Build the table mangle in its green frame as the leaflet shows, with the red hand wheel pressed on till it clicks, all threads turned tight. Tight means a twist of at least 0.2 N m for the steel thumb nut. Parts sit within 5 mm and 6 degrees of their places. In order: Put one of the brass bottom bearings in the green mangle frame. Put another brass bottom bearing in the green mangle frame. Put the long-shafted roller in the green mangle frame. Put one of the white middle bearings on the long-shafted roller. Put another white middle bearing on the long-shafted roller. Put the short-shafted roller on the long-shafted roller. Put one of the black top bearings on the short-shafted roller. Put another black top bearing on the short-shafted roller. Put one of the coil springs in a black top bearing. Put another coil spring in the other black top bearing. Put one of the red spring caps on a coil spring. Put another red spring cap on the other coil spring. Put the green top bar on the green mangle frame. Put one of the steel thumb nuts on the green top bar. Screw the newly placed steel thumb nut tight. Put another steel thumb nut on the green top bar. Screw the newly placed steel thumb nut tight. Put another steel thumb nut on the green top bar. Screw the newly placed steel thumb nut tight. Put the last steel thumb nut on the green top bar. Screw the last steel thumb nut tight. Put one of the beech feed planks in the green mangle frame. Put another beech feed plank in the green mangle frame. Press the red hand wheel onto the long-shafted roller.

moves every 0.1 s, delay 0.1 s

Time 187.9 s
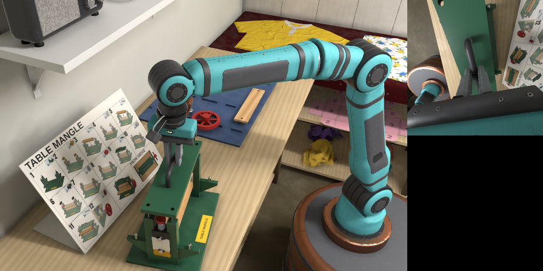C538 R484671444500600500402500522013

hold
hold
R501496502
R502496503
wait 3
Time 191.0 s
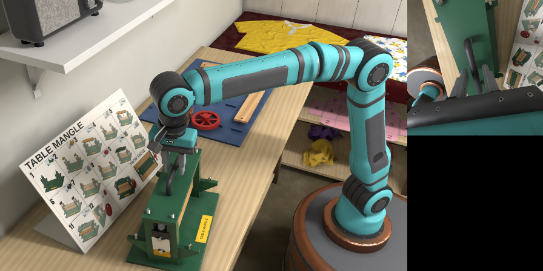C538 R484679445499600500402500522029

R502477503500499500500
R502476507500497500500
R501483518500493500500
R501492534500488500500
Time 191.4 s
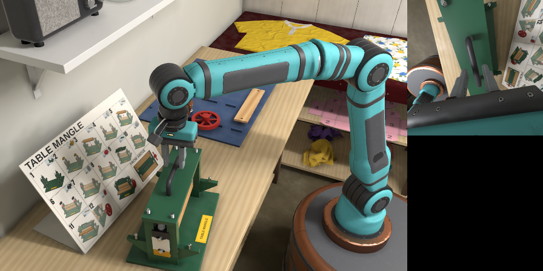C538 R484673445500600500402500520029

R502501551500482500500
R503508565500476500500
R502513571500470500500
R502516573500466501500
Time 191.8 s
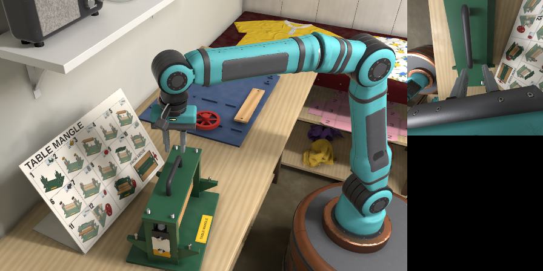C538 R484672461500600500400500501029

R502518571501464501503
R503519569501464501500
R503519566501464500503
R502520564501464500500
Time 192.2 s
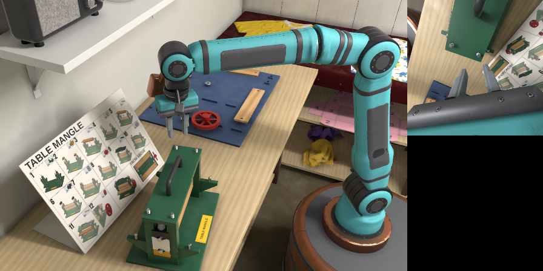C538 R485679486500600499409499459032

R502519563501464500500
R502519562501463501500
R502520562500463501503
R502521561500463501500
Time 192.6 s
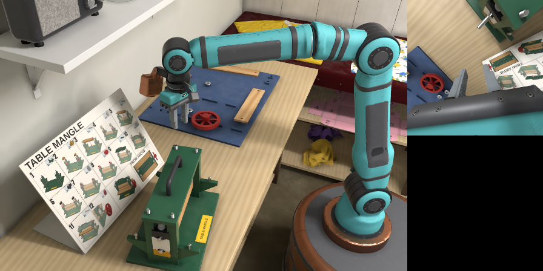C538 R485686509500600500436500423033

R502522562500464500500
R502522562501464500500
R502524564501464500500
R502526565501463500500
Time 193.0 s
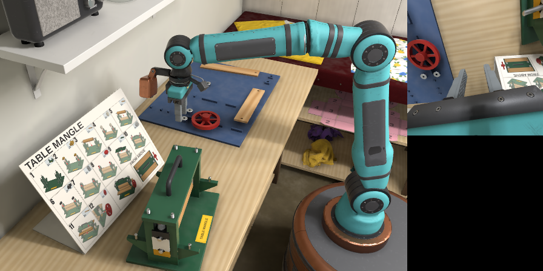C538 R485695531500600499476499403036

R502528567500464500500
R502530568500465500500
R502532565500468500500
R502532559501472501500
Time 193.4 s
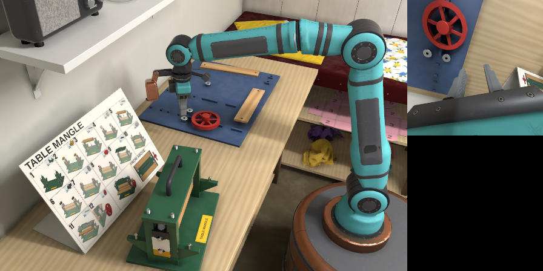C538 R485706557500600499525499403036

R502530547501478501500
R501525533501485500500
R502518518500491500500
hold
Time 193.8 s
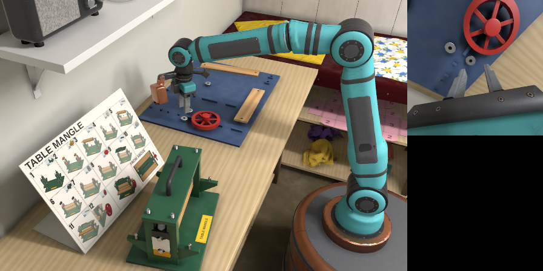C538 R486716572500600499548500412036

R501503502
hold
hold
hold
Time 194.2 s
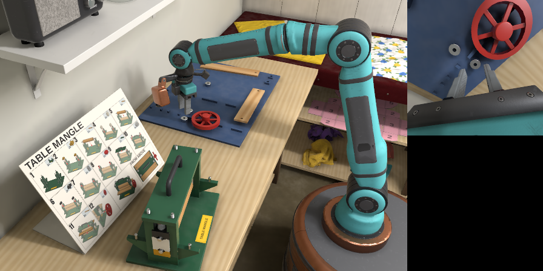C538 R486719574500600499551499414036

hold
hold
R501498498
hold
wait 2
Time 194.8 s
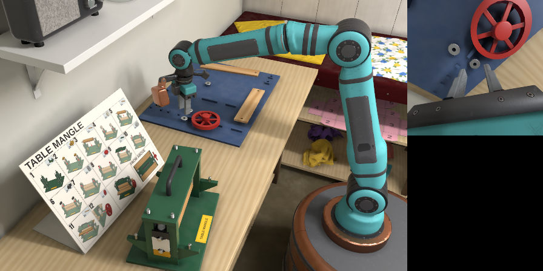C538 R486719574500600499551500414036

R500507500
R500515500501500500500
R500522500
R500523500
R501520500
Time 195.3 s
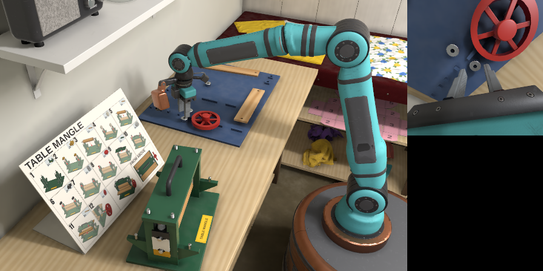C538 R485723574500600500551500414036

R501516500
R501509500
hold
hold
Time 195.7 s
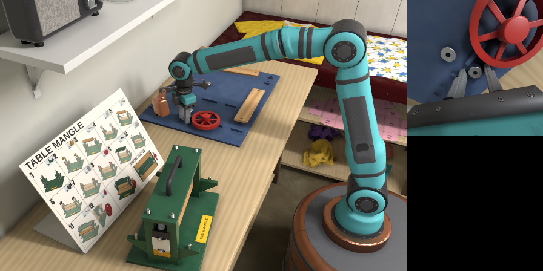C538 R485730574500600500551500414036

R501499500500500500477
hold
hold
hold
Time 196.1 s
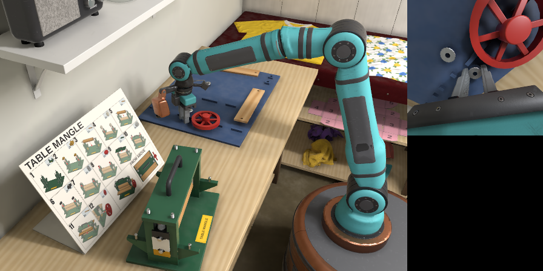C538 R485730574500600500551500414024

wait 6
R501490500
R501480499500499500500
R500472493500497500500
R499470484500493500500
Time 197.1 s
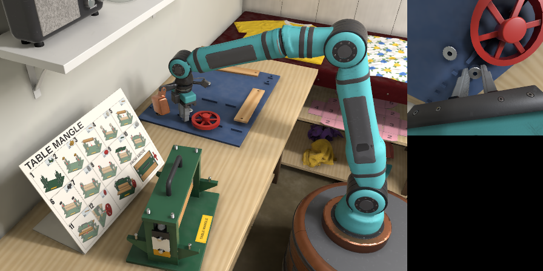C538 R485726574500600500552500414024

R497469468500487500500
R496467454500482500500
R495466442500477500500
R495465436500474500500
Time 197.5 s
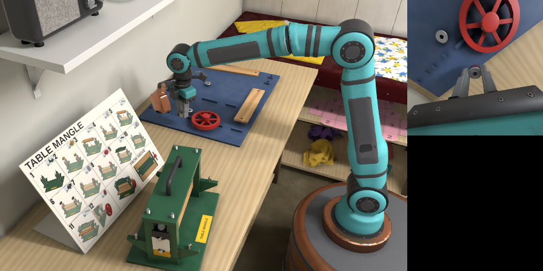C538 R484716562500600501565500424024

R494466433499470500500
R494467432499468500500
R494469432499466500500
R494470432499466500500
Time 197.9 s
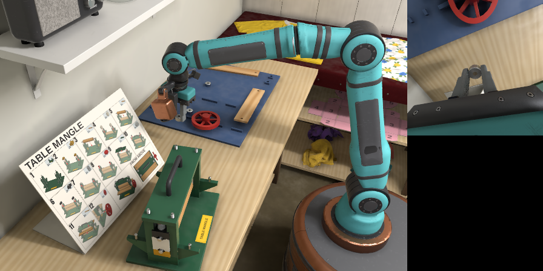C538 R482704539500600501588500453024

R495471433499465500500
R494472434499464500500
R494474435500464500500
R494474435500464500500
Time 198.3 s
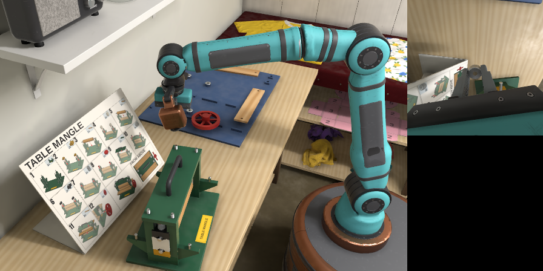C538 R480694515500600500600500495024

R494475436500464500500
R495476437499464500500
R495477437499465500500
R495478436499465499500
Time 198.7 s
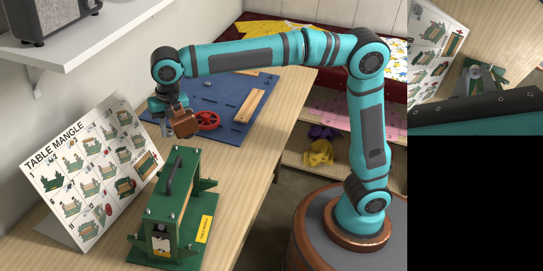C538 R477685489500600501590500543024

R494477434500465500500
R494478433500464500500
R494479432499464500500
R495479431499465500500
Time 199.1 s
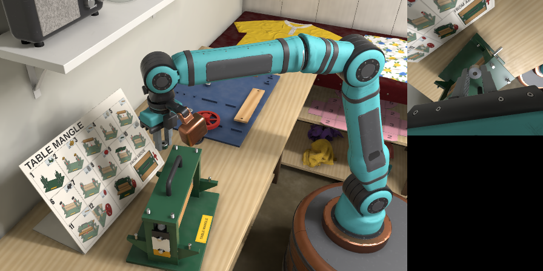C538 R475678468500600501567500574024

R494481429499467500500
R494482428500468500500
R494486428500469500500
R494489429500471500500
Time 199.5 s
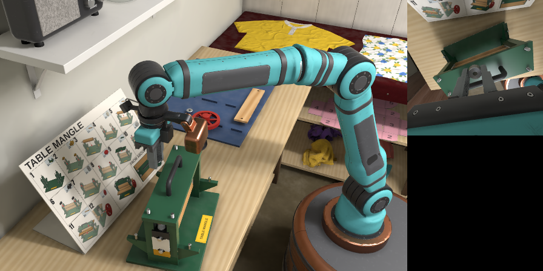C538 R472672442500600501531499595024

R495496434499476500500
R496504443499480500500
R497511461499486500500
R499514478499490500500
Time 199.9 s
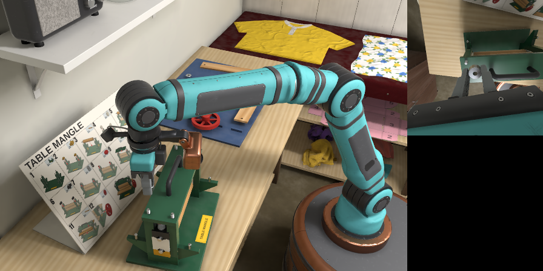C538 R470672420500600500502500600024

R501510492
R501505498
hold
hold
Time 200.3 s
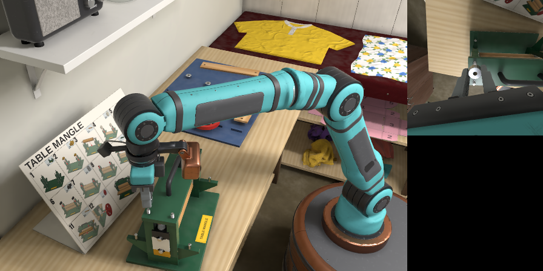C538 R470675416500600500495500600024

hold
hold
hold
R502497502
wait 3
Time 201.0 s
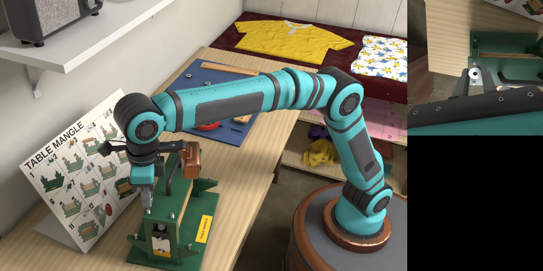C538 R470675416500600500496500600024

hold
R501505500
R501511499
R501516499
R501515500
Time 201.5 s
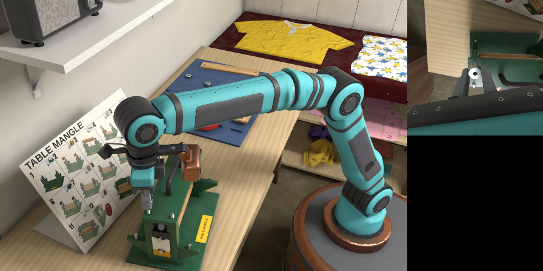C538 R470678416500600500496500600024

R502511501
R502508501
R501506500
R501505500
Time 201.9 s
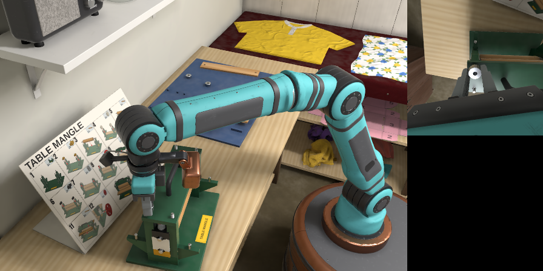C538 R470683416500600500496500600024

R501503501501500500500
hold
hold
hold
R502500500500514500500
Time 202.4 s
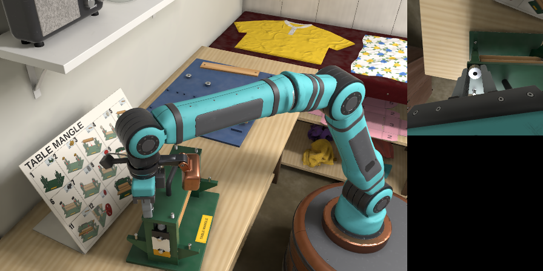C538 R470684416500600500496500600024

R502500500500529500500
R502500500500546500500
R502500501500556500500
R502500501500562500500
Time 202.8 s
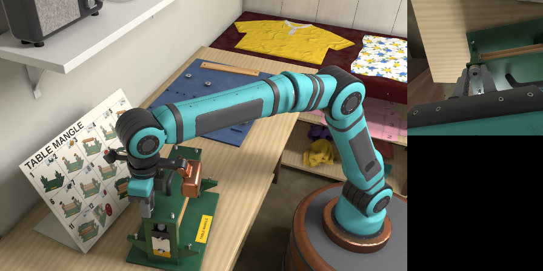C538 R470684415500600500532500595024

R502500501500564500500
R502500501500564500500
R502500500500564500500
R502500500500564500500
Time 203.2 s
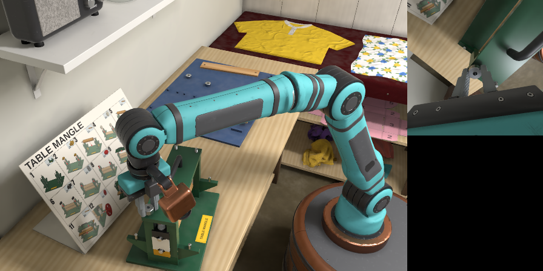C538 R470684415500600500585500553024

R502500500500565500500
R502500500500565500500
R502500500500565500500
R502500500500564500500
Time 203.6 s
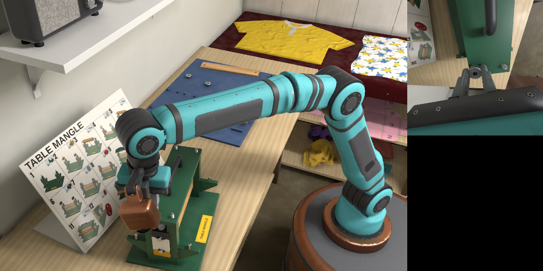C538 R470684415500600500597500477024

R502500500500564500500
R502500500500564500500
R502500500500564500500
R502500500500564500500
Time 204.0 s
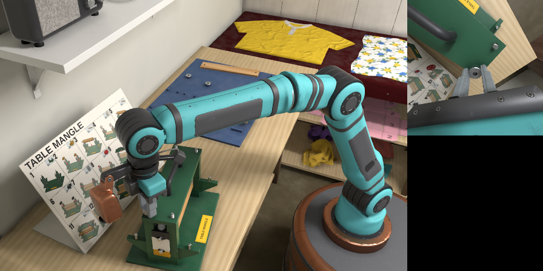C538 R470684415500600500553500415024

R502500500500564500500
R502500500500564500500
R502500500500565500500
R501500500500565500500
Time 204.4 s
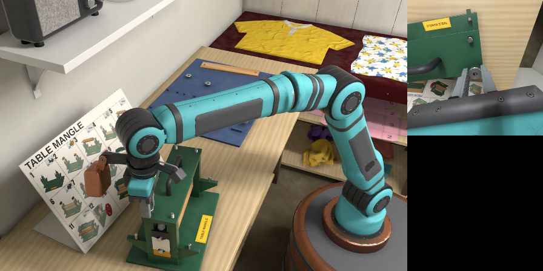C538 R470684415500600500477500403024

R501500500500564500500
R501500500500564500500
R501500501500564500500
R501500501500564500500
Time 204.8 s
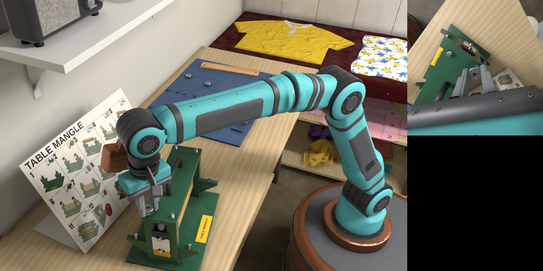C538 R470684415500600500415500448023

R501500501500564500500
R501500501500564500500
R502500501500563500500
R502500501500556500500
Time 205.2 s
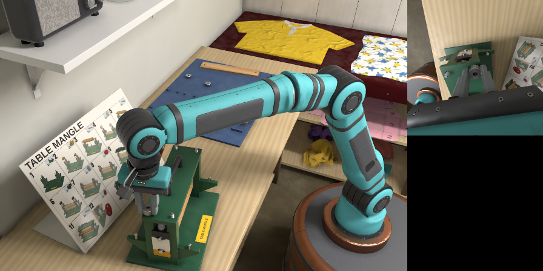C538 R470684415500600500406500533023

R502500501500544500500
R502500501500515500500
R502500501500486500510
R502500501500458500500
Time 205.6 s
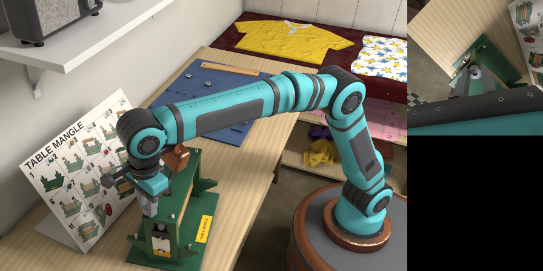C538 R470684415499600500429500571023

R501499501500443500500
R501498500500435500500
R501498500500434500500
R502498500500433500500
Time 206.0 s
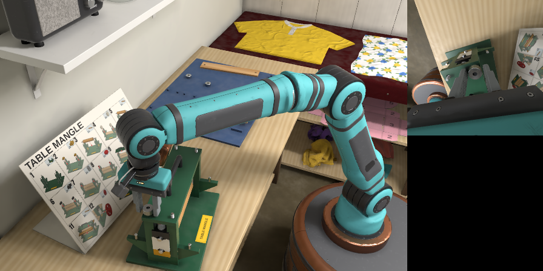C538 R470685416500600500402500518033

R502498501500433501500
R502498501500433501500
R501498501500434501500
R501498500500434500500
